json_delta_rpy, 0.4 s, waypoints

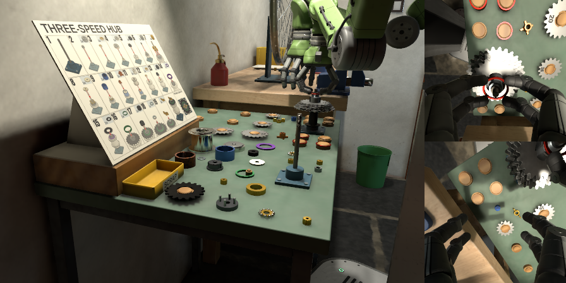R 371 -95 936, 0 0 -100, 8 100 0, 90, tips 19 -53 147, 18 53 147, -18 54 147, -18 -53 147. L 255 -1 921, 0 0 -100, 93 37 0, 22, tips 19 20 130, 18 -18 130, -18 -18 131, -18 19 131. Base. Camera -244 1046 1111, 64 -71 -30, -74 -67 1

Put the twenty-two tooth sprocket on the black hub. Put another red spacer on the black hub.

{"right": {"position": {"x": -0.5, "y": 0.2, "z": 0.1}, "rotation": {"roll": 0.2, "pitch": 0.0, "yaw": -0.3}, "thumb": {"thumb_x": 0.0, "thumb_y": 0.1, "thumb_z": 0.0}, "index": {"index_x": 0.0, "index_y": -0.3, "index_z": 0.0}, "middle": {"middle_x": 0.0, "middle_y": 0.3, "middle_z": -0.2}, "ring": {"ring_x": 0.0, "ring_y": 0.3, "ring_z": 0.0}}, "left": {"position": {"x": 0.0, "y": 0.2, "z": -9.8}, "rotation": {"roll": -0.2, "pitch": -0.3, "yaw": 0.0}, "grip": 0.06, "thumb": {"thumb_x": -0.1, "thumb_y": -2.3, "thumb_z": -1.4}, "index": {"index_x": 0.0, "index_y": 5.9, "index_z": -2.3}, "middle": {"middle_x": 0.0, "middle_y": 5.0, "middle_z": -3.0}, "ring": {"ring_x": 0.0, "ring_y": -6.0, "ring_z": -2.9}}, "base": {"forward": -0.1, "left": 0.0, "turn_left": 0.0}}
